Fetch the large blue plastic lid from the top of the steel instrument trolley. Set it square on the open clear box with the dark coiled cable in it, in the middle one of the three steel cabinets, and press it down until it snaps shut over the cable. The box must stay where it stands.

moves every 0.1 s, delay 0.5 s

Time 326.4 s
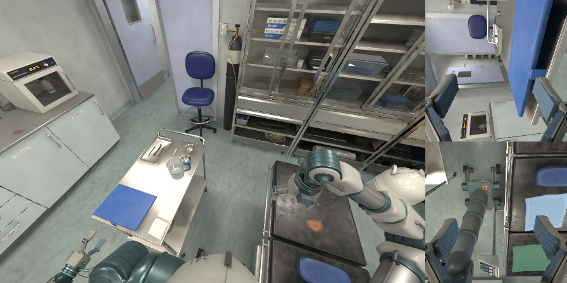C547 R567634303500600500596500473096e631616270 L359720294529516594495599485096e404675205 E516547

L507523511
L508525513
L508524513
L508522511
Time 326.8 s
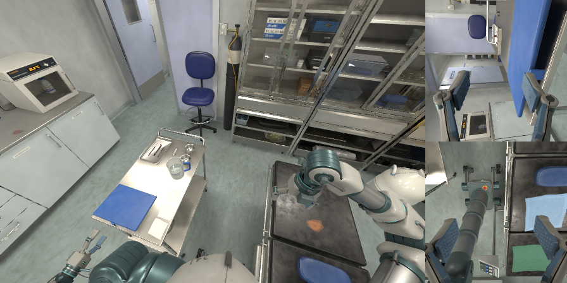C547 R567634303500600500596500473096e630616270 L359722295529516594496599485050e404677207 E516547

L506516508
L504510505
L502504502
hold
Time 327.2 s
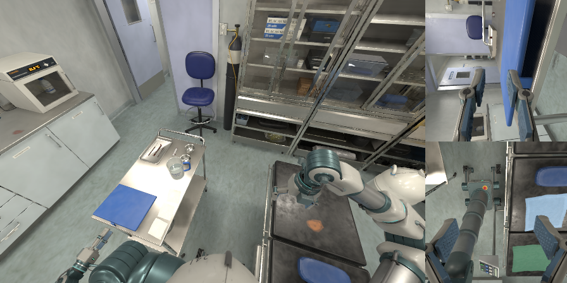C547 R567634303500600500596500473096e630616270 L362733300529515594496599485030e404682214 E516547

hold
hold
hold
L503500504
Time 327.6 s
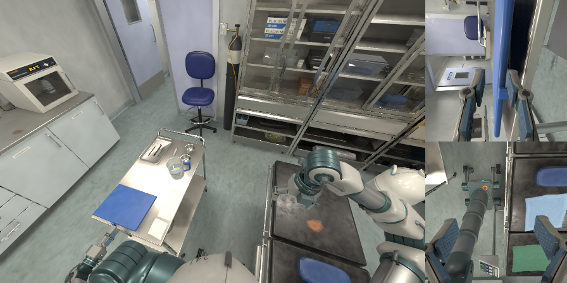C547 R567634303500600500596500473096e631616270 L364740303529516594496599485030e405685218 E516547

L505502509
L506503515
L507502517
L506500516
L505499512500500500470
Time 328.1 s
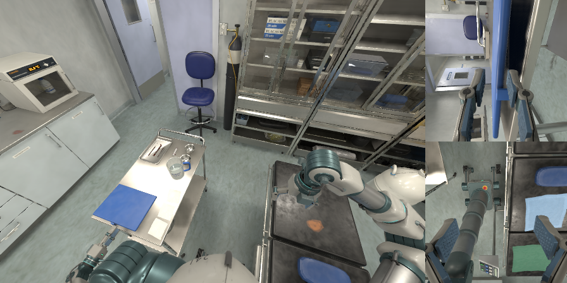C547 R567634303500600500596500473096e631616270 L365740304529516594496599485030e405685219 E516547

L503497506501500500500
L501495501
L500496499501500500500
hold
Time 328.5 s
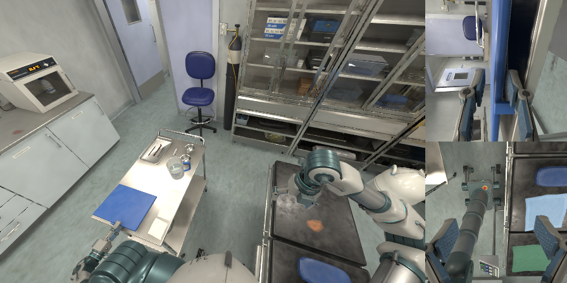C547 R567634303500600500596500473096e630616270 L367741312529516594495599485030e405687222 E516547

hold
hold
Le504503502
L501498498501500501500e509507504
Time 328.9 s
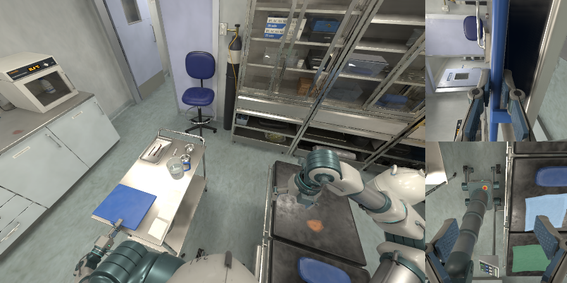C547 R567634303500600500596500473096e631616270 L368741313529515594496599486013e405687223 E516547

Le511508506
L501495499
L501489499e505501497
L502480499e505498490
L504469499502500499500
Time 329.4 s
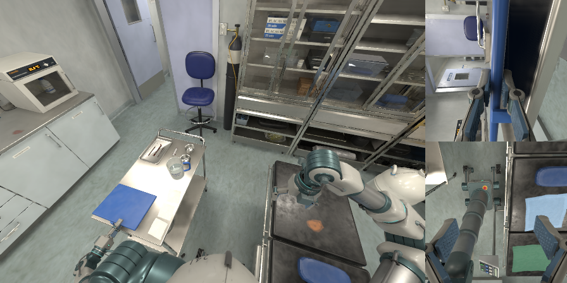C547 R567634303500600500596500473096e631616270 L368741313529515594495599486013e407689223 E516547

L509460499504499499500
L515452500505498499500
L518448500506498498500
L519447500507498498500
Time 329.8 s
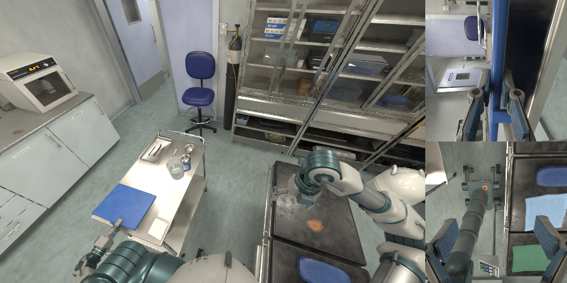C547 R567634302500600500596500473096e631616270 L368738313529515595495599486013e410690222 E516547

L522451501507498498500
L526457502506498498500
L531464503506499498500
L537473503
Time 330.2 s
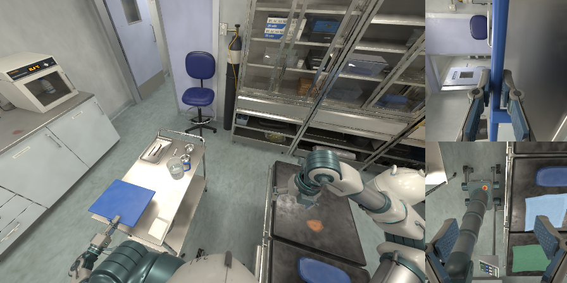C547 R567634302500600500596500473096e631616270 L372721314527511596497599490013e415686211 E516547

L543483504503500500500
L548491504
L551497505e531503494
L554500505e527500493
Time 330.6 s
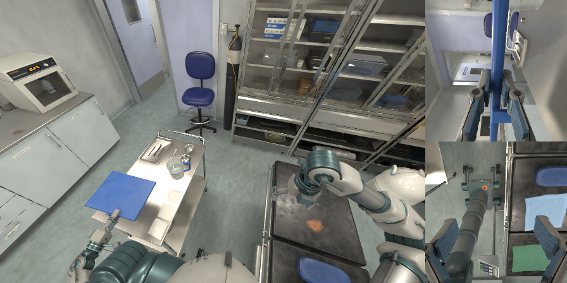C547 R567634303500600500596500473096e630616270 L382702315523502597499600498013e422683203 E516547

L554501505
L554502505500502500500
L554502505
L554502505e519497496
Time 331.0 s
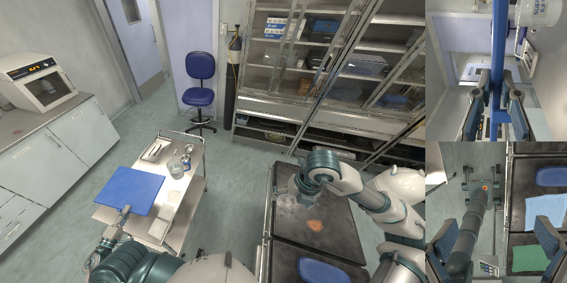C547 R567634303500600500596500473096e630616270 L401696318523499597500600501013e433683198 E516547

L553502506e506495495
L554503506e499496496
L553503505500502500500e499499499
L553503505e501502502
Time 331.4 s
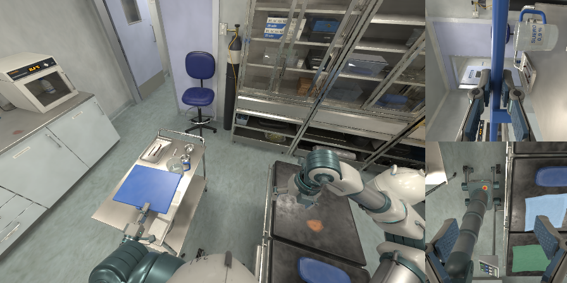C547 R567634303500600500596500473096e630616270 L424697321524499597500600501013e444682196 E516547

L554503505500502500500e506504505
L553503505e511506507
L550502505e514507508
L545503504e514507508
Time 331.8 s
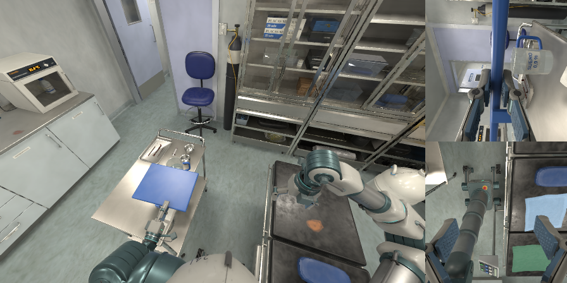C547 R567634303500600500596500473096e630616270 L447698324524499597500600501013e447681194 E516547

L535502503500502500500e511505508
L523501502e507504506
L511500501e502503504
Le500502502
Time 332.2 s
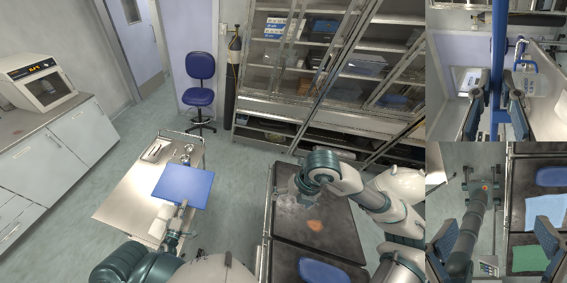C547 R567634303500600500596500473096e630616270 L470700326525500597500600500013e452683196 E516547

hold
hold
hold
hold
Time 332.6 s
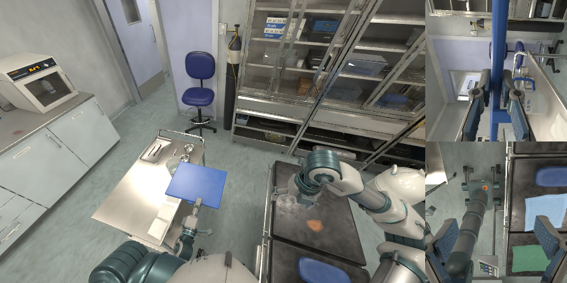C547 R567634302500600500596500473096e629616270 L483701328526500596500600500013e456684199 E516547

hold
L497499499
L496500499
hold
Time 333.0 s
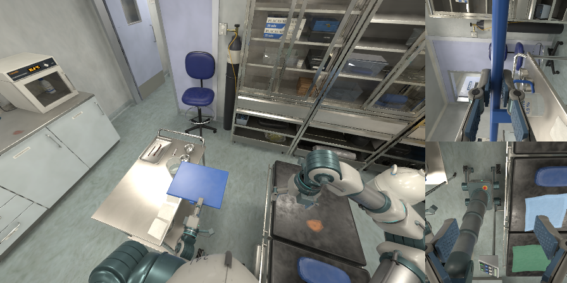C547 R567634302500600500596500473096e629616270 L484701328527500596500600500013e455684199 E516547

hold
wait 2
Le494502501
hold
Le492502502
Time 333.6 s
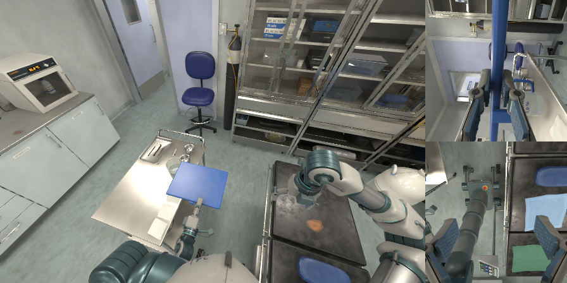C547 R567634302500600500596500473096e629616270 L483701328527500596500600500013e455684199 E516547

hold
L499498499
hold
hold
hold
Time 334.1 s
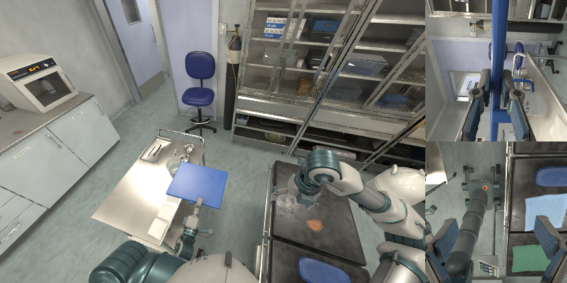C547 R567634302500600500596500473096e629616270 L483701328527500596500600500013e453685199 E516547

B501500500
B504500500
B508500500
B513500500
B517500500
B522500500
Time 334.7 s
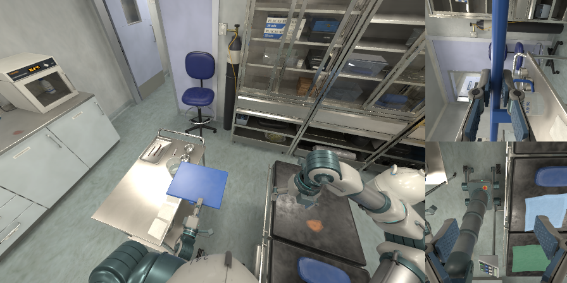C547 R567634303500600500596500473096e629616270 L483701328527500596500600500013e452685199 E516547

B526500499
B530500499
B534500500
B537500500
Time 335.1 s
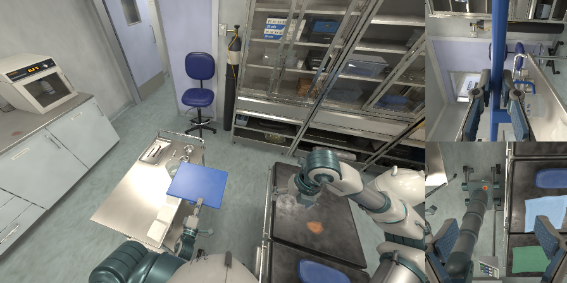C547 R567634303500600500596500473096e630616271 L483701328527500596500600500013e452685200 E516547

B541500499
B545500499
B548500500
B552500500
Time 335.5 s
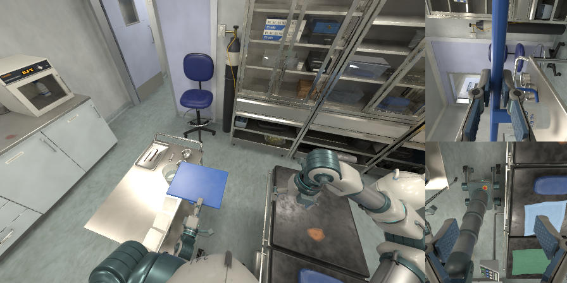C547 R567634303500600500596500473096e630616271 L483701328527500596500600500013e452685200 E516547

B555500499
B558500499
B560500499
B563500499
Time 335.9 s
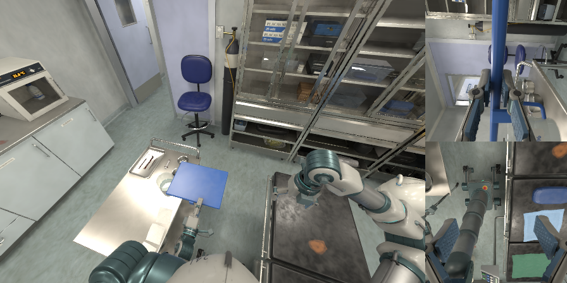C547 R567634303500600500596500473096e630616271 L483701328527500596500600500013e452685200 E516547

B565500499
B567500499
B569500500
B571500500
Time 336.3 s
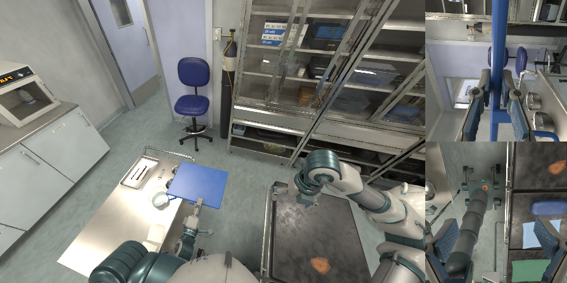C547 R567634303500600500596500473096e629616270 L483701328527500596500600500013e452685199 E516547

B572500499
B573500499
B576500499
B577500499
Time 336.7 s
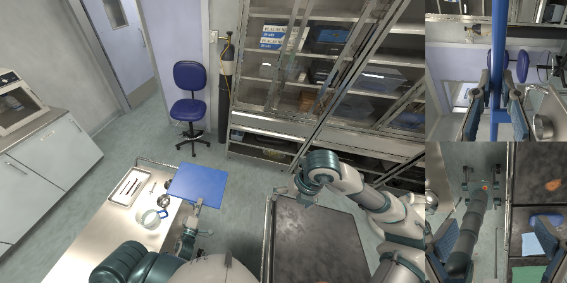C547 R567634303500600500596500473096e629616271 L483701328527500596500600500013e452685200 E516547

B577500499
B576500499
B576500499
B576500499
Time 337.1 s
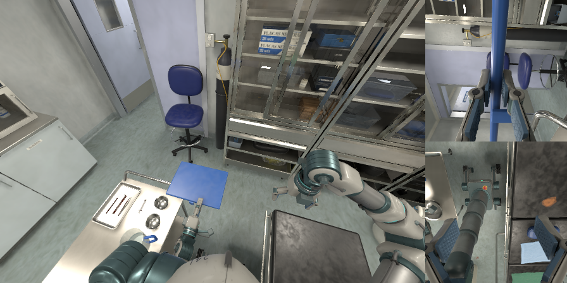C547 R567634303500600500596500473096e630616271 L483701328527500596500600500013e452685200 E516547

B575500499
B576500499
B575500499
B573500499
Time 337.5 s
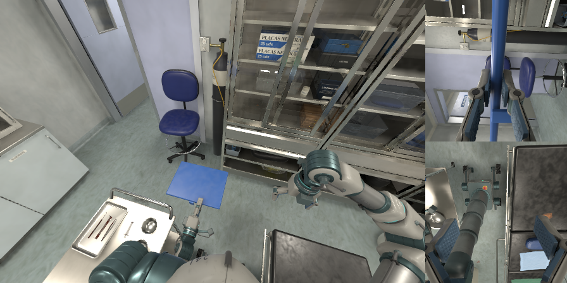C547 R567634302500600500596500473096e629616270 L483701328527500596500600500013e452685199 E516547

B572500499
B570500499
B569500499
B567500500
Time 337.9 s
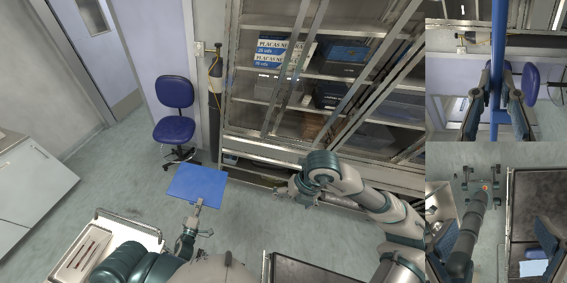C547 R567634302500600500596500473096e629616270 L483701328527500596500600500013e452685199 E516547

B564500500
B562500499
B559500499
B556500499
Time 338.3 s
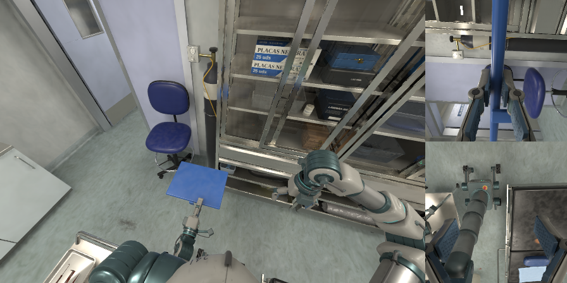C547 R567634302500600500596500473096e630616270 L483701328527500596500600500013e452685199 E516547

B553500499
B550500500
B547500500
B542500499
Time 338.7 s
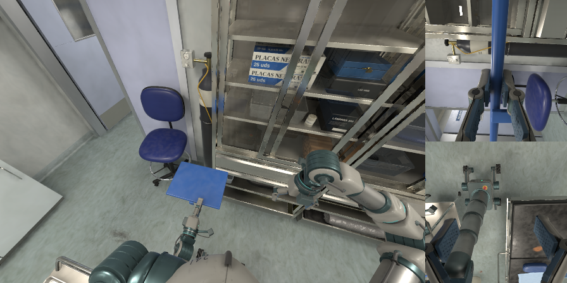C547 R567634302500600500596500473096e629616270 L483701328527500596500600500013e452685199 E516547

B540500499
B536500500
B532500500
B527500500
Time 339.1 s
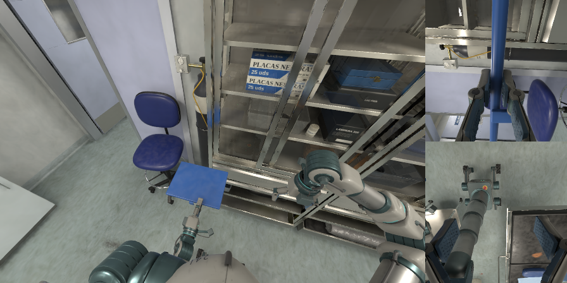C547 R567634302500600500596500473096e629616270 L483701328527500596500600500013e452685198 E516547

B523500500
B519500500
B515500499
B511500499
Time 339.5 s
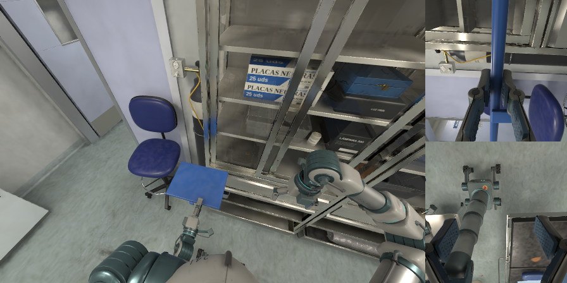C547 R567634302500600500596500473096e629616269 L483701327527500596500600500013e452685198 E516547

B507500500
hold
hold
hold
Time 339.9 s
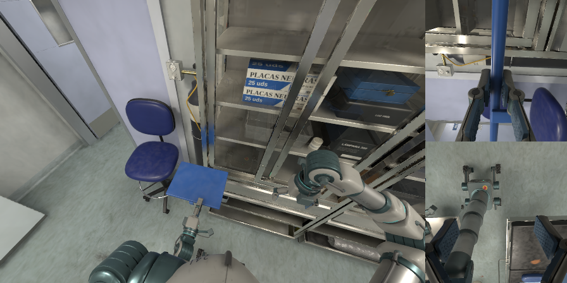C547 R567634302500600500596500473096e629616270 L483701328527500596500600500013e452685198 E516547

hold
hold
hold
B500499500
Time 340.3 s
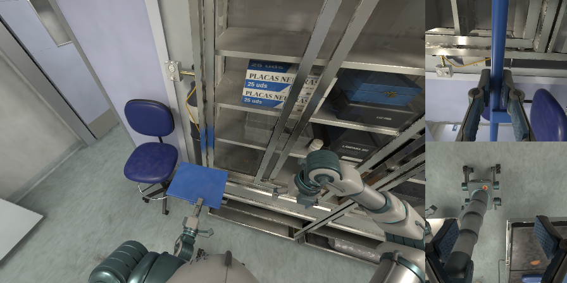C547 R567634302500600500596500473096e629616270 L483701328527500596500600500013e452685199 E516547

B500495500
B500491500
B500486500
B500481500
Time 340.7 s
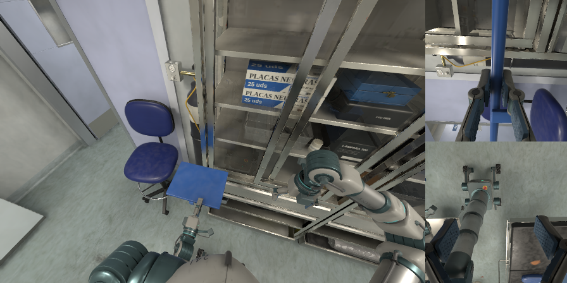C547 R567634302500600500596500473096e629616270 L483701328527500596500600500013e452685199 E516547

B500476501
B500472501
B501468501
B501464500
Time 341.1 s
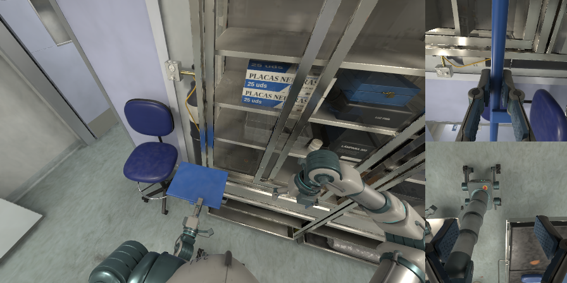C547 R567634302500600500596500473096e632616270 L484701328527500596500600500013e454685199 E516547

B500460500
B500456501
B500452501
B500448501
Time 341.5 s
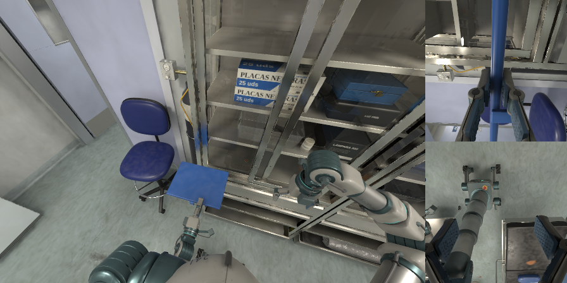C547 R568634302500600500596500473096e630616270 L485701328527500596500600500013e452685199 E516547

B500445501
B500442501
B500439501
B500436501
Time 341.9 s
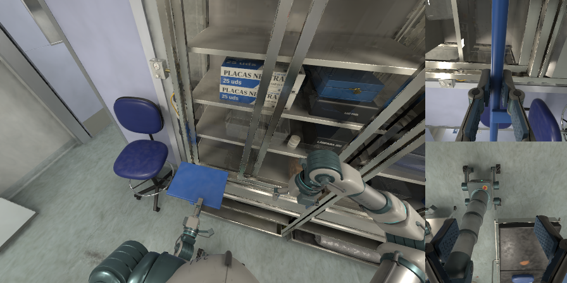C547 R568634302500600500596500473096e632616269 L484701328527500596500600500013e454685199 E516547

B501434501
B501432501
B500430501
B500428501
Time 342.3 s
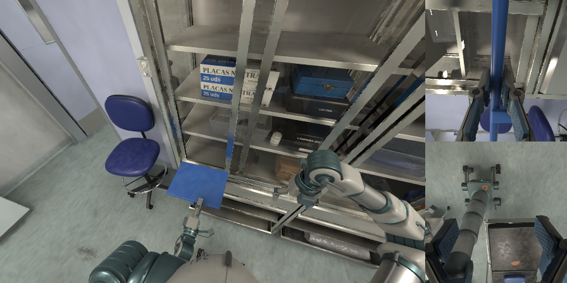C547 R568634302500600500596500473096e631616269 L484701328527500596500600500013e454685199 E516547

B500427501
B500426501
B500425501
B501423501
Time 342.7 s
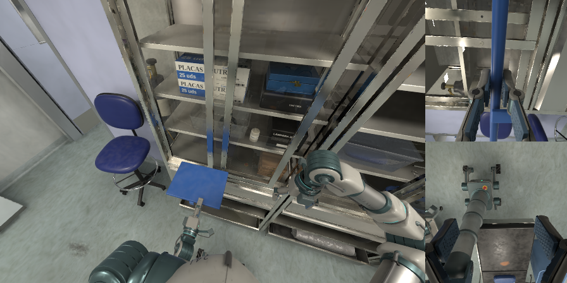C547 R567634302500600500596500473096e631616269 L484701328527500596500600500013e453685199 E516547

B501424502
B500425502
B500425501
B500425501
